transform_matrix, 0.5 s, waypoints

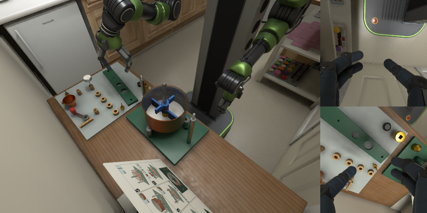R 476 -146 967, 3 11 -99, -62 78 7, 61, tips 0 -40 145, 12 38 146, -12 38 146. L 153 220 726, 0 0 -100, -100 1 0, 36, tips 0 27 146, 12 -26 147, -12 -26 147. Base. Camera 725 387 1429, -39 -46 -80, -72 70 -4
right matrix: -0.784 -0.620 0.029 0.476 -0.614 0.781 0.113 -0.146 -0.093 0.070 -0.993 0.967; gripper: 0.061; thumb: 0.000 -0.040 0.145; index: 0.012 0.038 0.146; middle: -0.012 0.038 0.146
left matrix: -0.006 -1.000 0.000 0.153 -1.000 0.006 -0.002 0.220 0.002 0.000 -1.000 0.726; gripper: 0.036; thumb: 0.000 0.027 0.146; index: 0.012 -0.026 0.147; middle: -0.012 -0.026 0.147
base: 0.000 0.000 0.000

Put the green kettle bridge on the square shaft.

right matrix: -0.206 -0.978 -0.010 0.473 -0.978 0.206 0.011 -0.203 -0.008 0.012 -1.000 0.890; index: 0.012 0.039 0.146
left matrix: -0.005 -1.000 0.000 0.152 -1.000 0.005 -0.002 0.220 0.002 0.000 -1.000 0.726; thumb: 0.000 0.027 0.145
